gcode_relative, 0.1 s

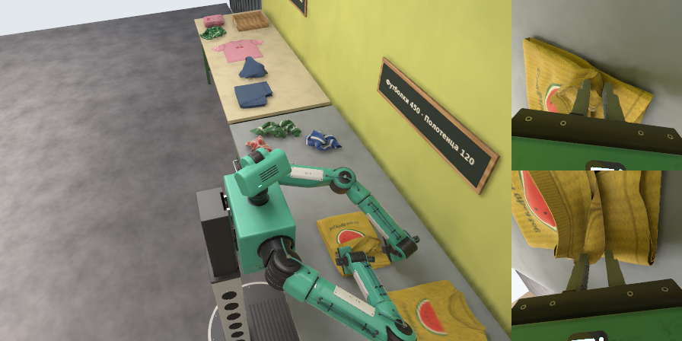R 400 -51 846, -1 59 -81, -1 -81 -59, 24. L 618 -50 848, 1 59 -81, 0 -81 -59, 19. Base. Camera -111 -913 2297, 13 73 -68, 97 -23 -6

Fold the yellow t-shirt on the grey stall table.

T1 G91 G1 X-0.2 Y-2.3 Z1.9 A0.0 B0.0 C0.0 S31.5
T2 G91 G1 X-0.2 Y-2.4 Z1.8 A0.0 B0.0 C0.0 S28.9
